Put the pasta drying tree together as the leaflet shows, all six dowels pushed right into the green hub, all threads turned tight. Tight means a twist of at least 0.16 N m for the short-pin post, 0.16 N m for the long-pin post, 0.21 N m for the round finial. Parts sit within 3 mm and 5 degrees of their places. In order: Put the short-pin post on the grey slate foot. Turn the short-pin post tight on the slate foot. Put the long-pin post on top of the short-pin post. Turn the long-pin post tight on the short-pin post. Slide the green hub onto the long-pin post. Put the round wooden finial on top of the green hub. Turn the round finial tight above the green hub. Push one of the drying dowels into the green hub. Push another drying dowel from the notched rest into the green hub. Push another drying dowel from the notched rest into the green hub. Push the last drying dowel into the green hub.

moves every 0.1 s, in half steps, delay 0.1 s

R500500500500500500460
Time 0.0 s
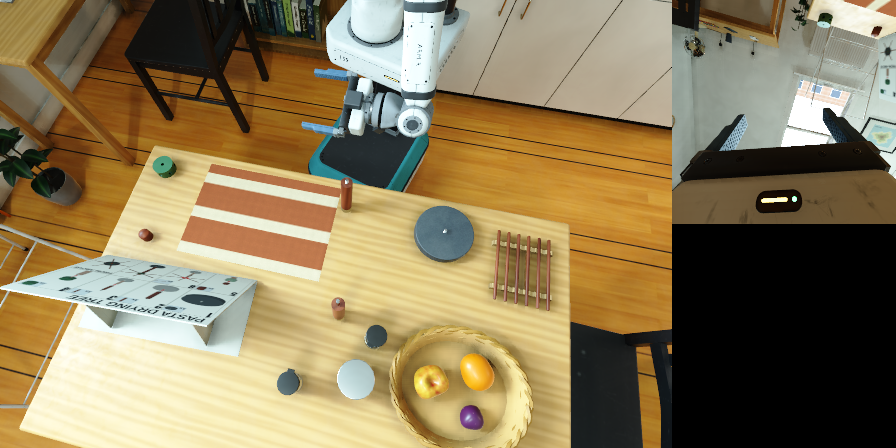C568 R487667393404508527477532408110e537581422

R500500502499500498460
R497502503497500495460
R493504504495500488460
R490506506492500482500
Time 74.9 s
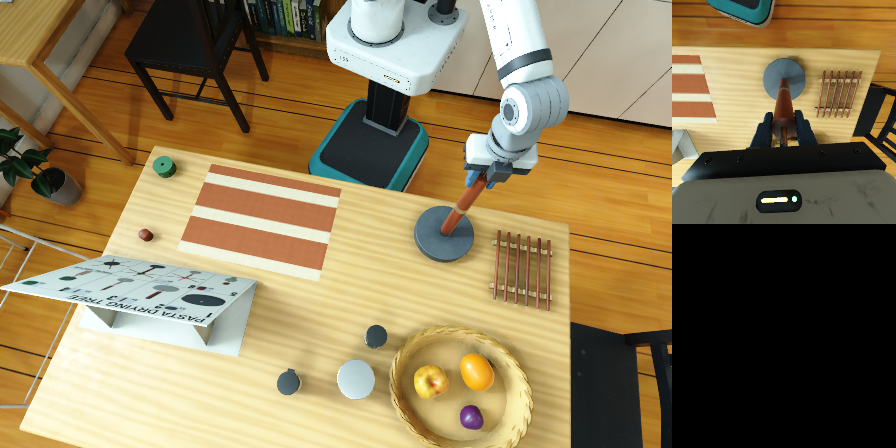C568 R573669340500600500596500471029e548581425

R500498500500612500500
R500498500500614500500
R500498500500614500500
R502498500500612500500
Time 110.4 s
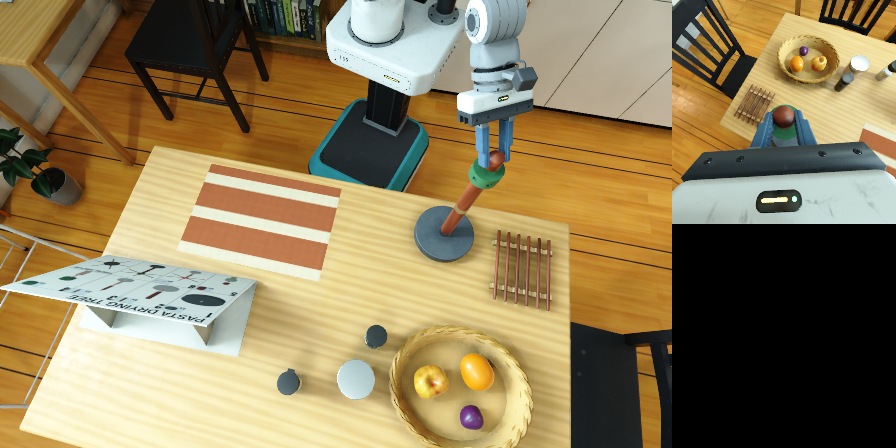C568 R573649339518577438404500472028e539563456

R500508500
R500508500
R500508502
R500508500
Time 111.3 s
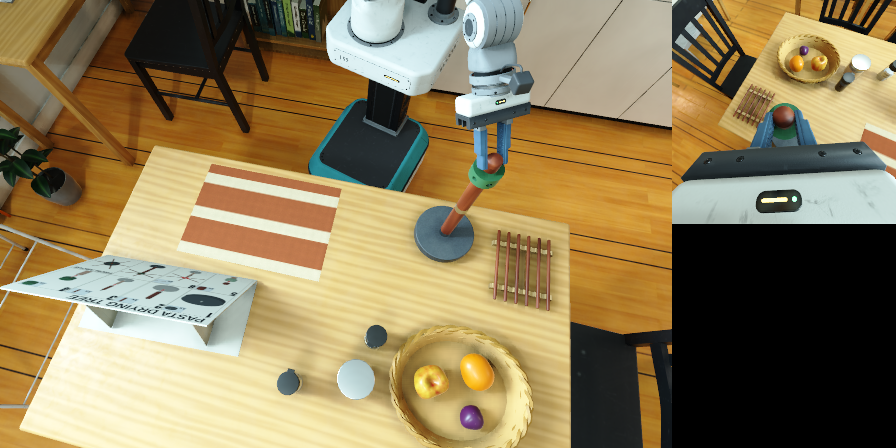C568 R573650339518576438404500472028e539563455

hold
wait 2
R500500500500500500513
hold
hold
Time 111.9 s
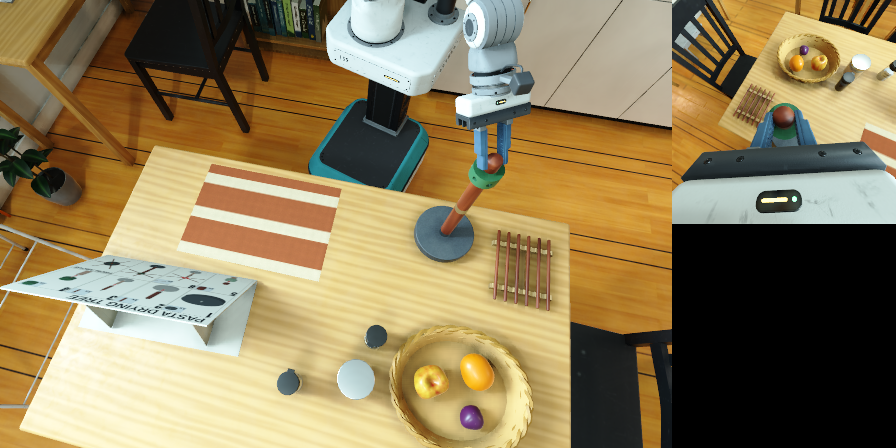C568 R573650339518576438404500472035e539563455

hold
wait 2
R500500500504500501500
R500500502510500502500
R500502500517500504500
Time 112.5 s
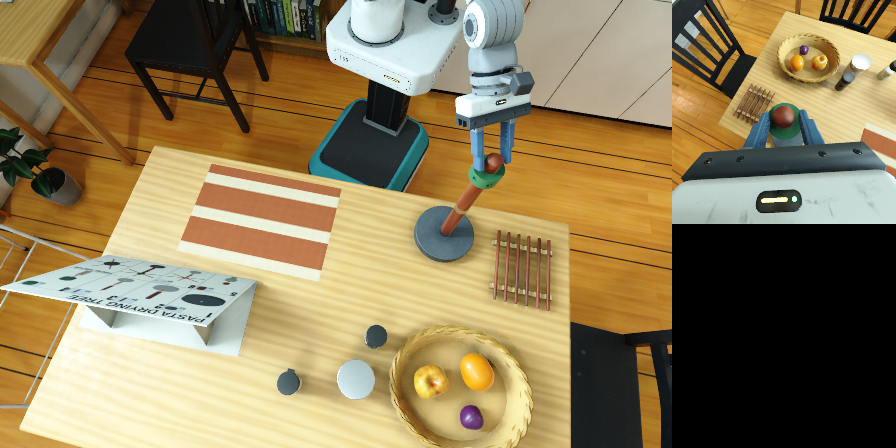C568 R573651339518578439404500472041e539564455

R500502500525500506500
R500502500531500510500
R500500500532500510500
R500502502532500510500
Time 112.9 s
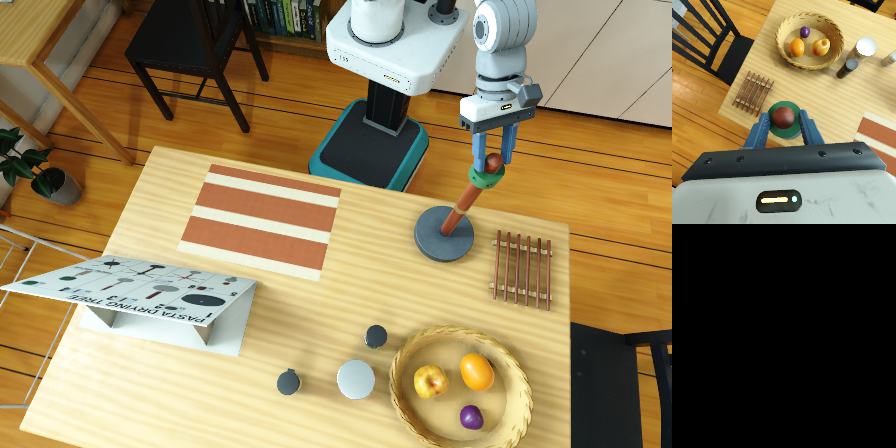C568 R573651339513588454404500472041e541566449

R500502500532500510500
R500502500532500510500
R500502500531500510500
R500502502531500508500
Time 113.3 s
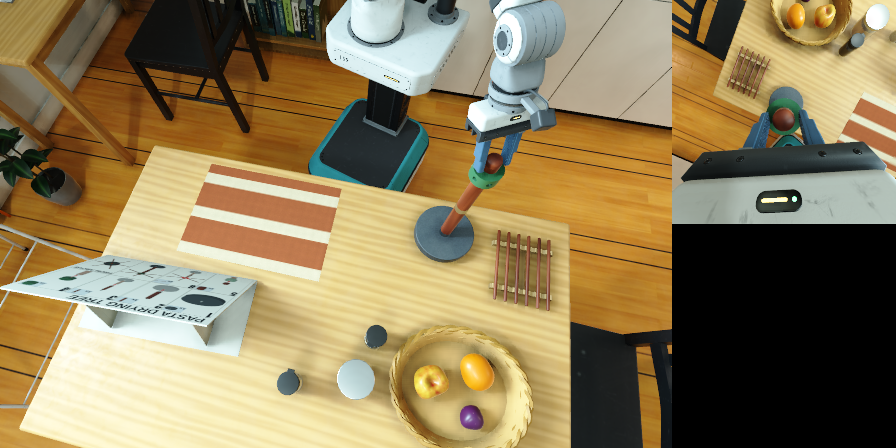C568 R573651340507597475404500472041e544570439

R499502504533500508500
R500502502529500509500
R500504500523500508500
R500502502516500504500
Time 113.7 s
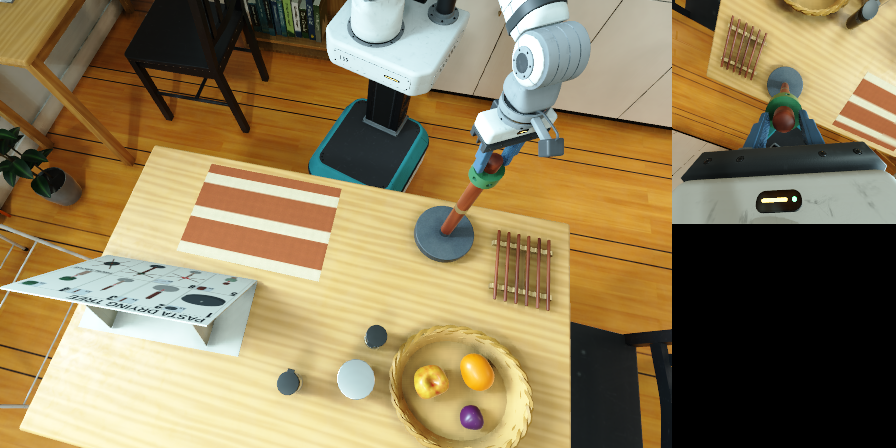C568 R573652340501600495404500472041e546577430

R500500502
hold
hold
hold
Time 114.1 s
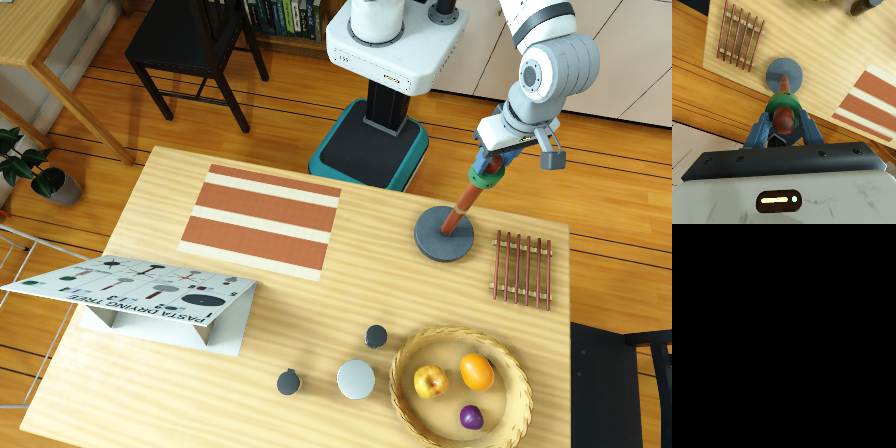C568 R573652340500600500404500472041e547578428

R500500500500500502460
R500500500500500502460
R500500500500500500460
R500500500500500500464
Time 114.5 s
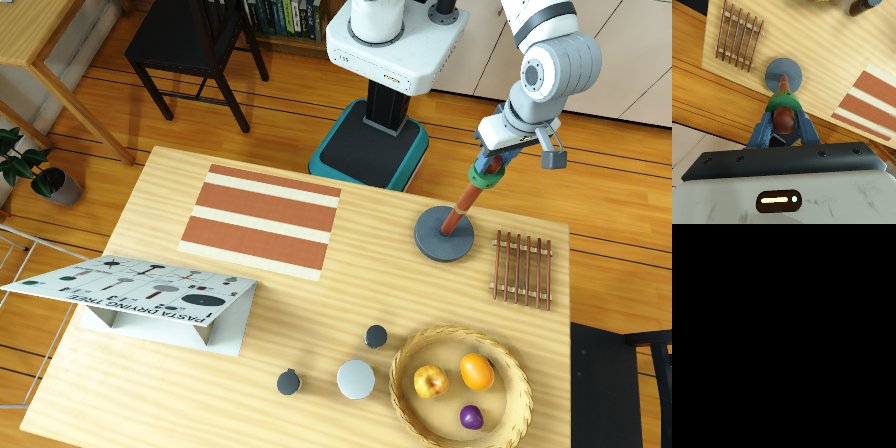C568 R573652340500600500404500472029e547578428

hold
hold
R500500500500506500500
R500500500500544500500
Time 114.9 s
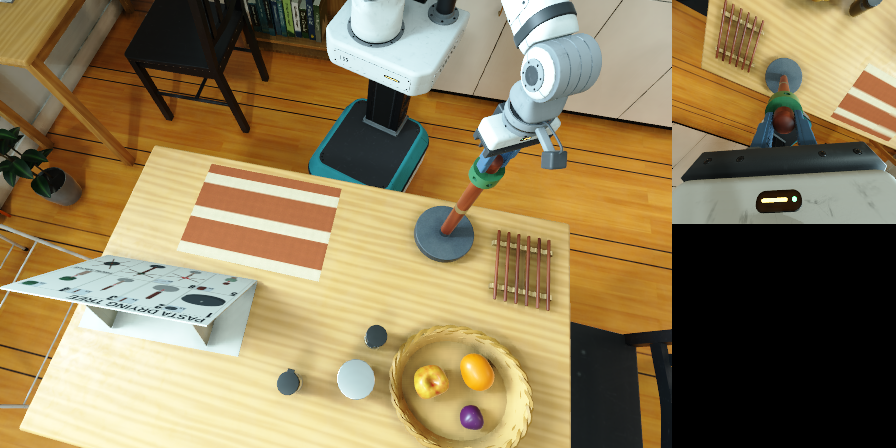C568 R573652340500600500404500474028e547578428

R500500500500586500500
R500500500500612500500
R500500500500616500500
R500500500500616500500
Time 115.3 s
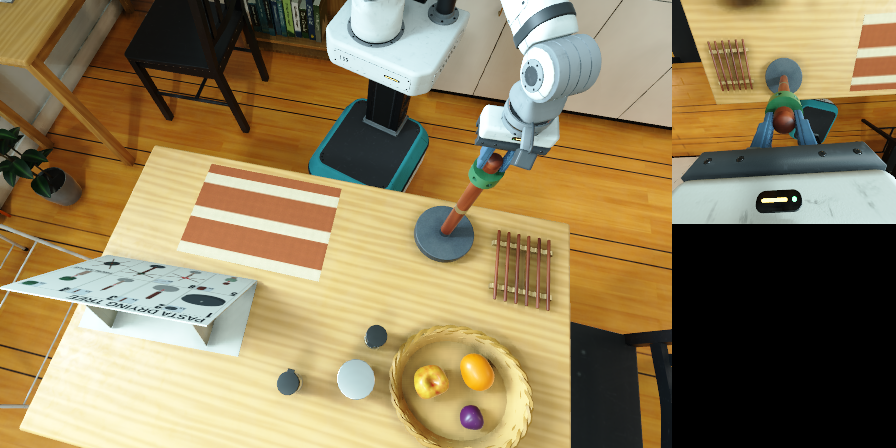C568 R573652340500600500408500539028e547578428

R500500500500616500500
R500500500500618500500
R500500500500618500500
R500500502500616500500
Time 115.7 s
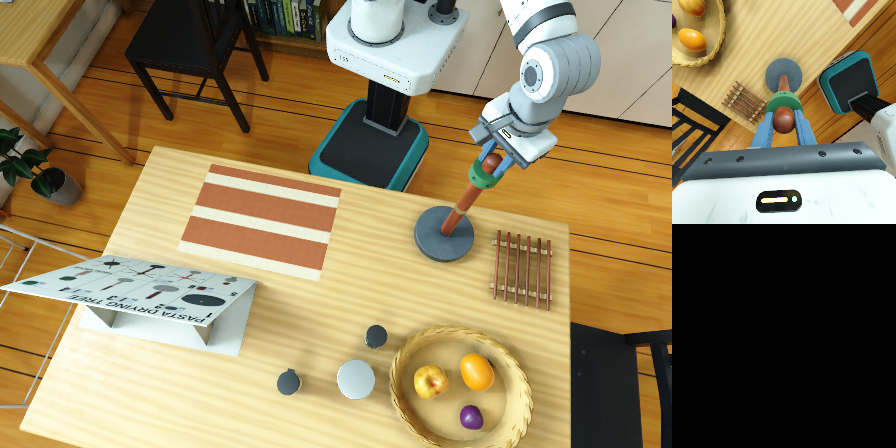C568 R573652340500600500465500594028e547578428

R500500502500616500500
R500500500500616500500
R500500500500618500500
R500500500500618500500
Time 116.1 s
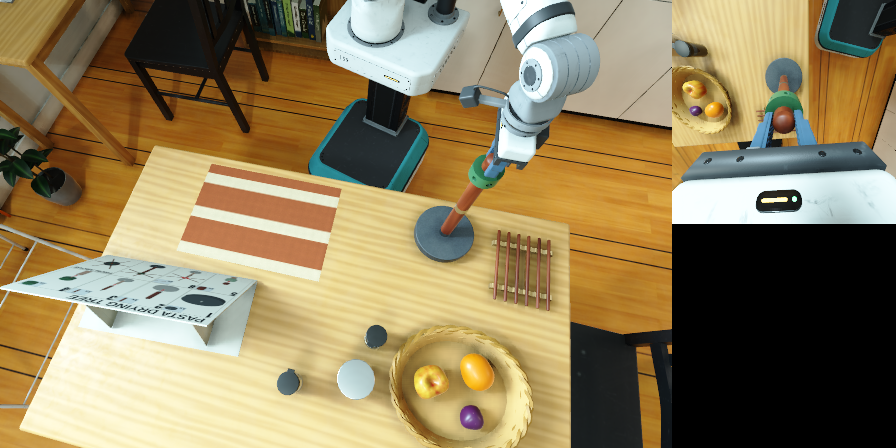C568 R573652340500600499543500590028e547578428

R500500502500610500500
R500500502502572500500
hold
hold
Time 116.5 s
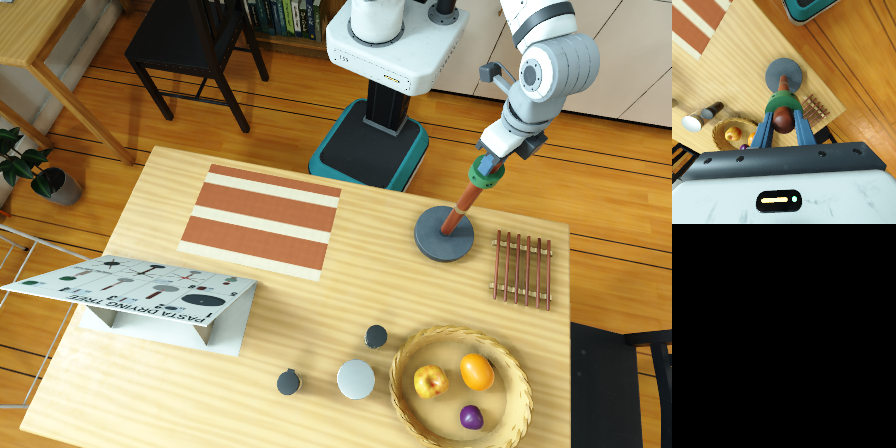C568 R573652340500600500582500557028e547578428

R500500502500500500500
hold
hold
R500500500500500500510
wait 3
